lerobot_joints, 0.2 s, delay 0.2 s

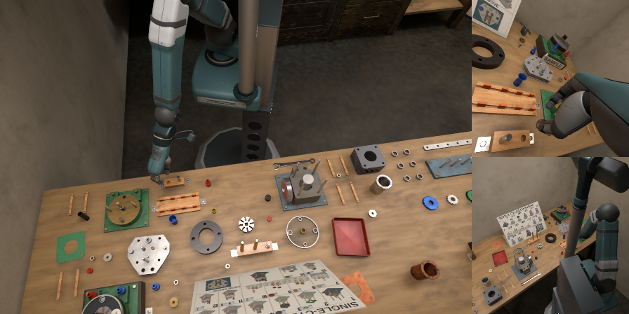R joints -75 31 127 -20 0, 177 488 115, 2 7 -100, 26 96 8, 13, tips 15 27 124, 15 67 125, 6 43 74. Torso joints 674. Base. Camera -157 865 1014, 10 -48 -87, -98 -18 -1
{"j1.pos": -74.9, "j2.pos": 31.1, "j3.pos": 127.2, "j4.pos": -19.6, "j5.pos": -0.2, "grip.pos": 14, "thumb_x.pos": 15.0, "thumb_y.pos": 26.8, "thumb_z.pos": 123.9, "index_x.pos": 15.3, "index_y.pos": 66.7, "index_z.pos": 125.2, "middle_x.pos": 6.4, "middle_y.pos": 43.5, "middle_z.pos": 74.1, "t1.pos": 674.2, "forward.pos": 0.0, "left.pos": 0.0, "turn_left.pos": 0.0}

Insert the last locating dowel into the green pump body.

{"j1.pos": -77.0, "j2.pos": 31.6, "j3.pos": 134.0, "j4.pos": -26.7, "j5.pos": 0.3, "grip.pos": 14, "thumb_x.pos": 15.0, "thumb_y.pos": 26.8, "thumb_z.pos": 123.8, "index_x.pos": 15.2, "index_y.pos": 66.8, "index_z.pos": 125.1, "middle_x.pos": 6.3, "middle_y.pos": 43.7, "middle_z.pos": 73.3, "t1.pos": 674.2, "forward.pos": 0.0, "left.pos": 0.0, "turn_left.pos": 0.0}
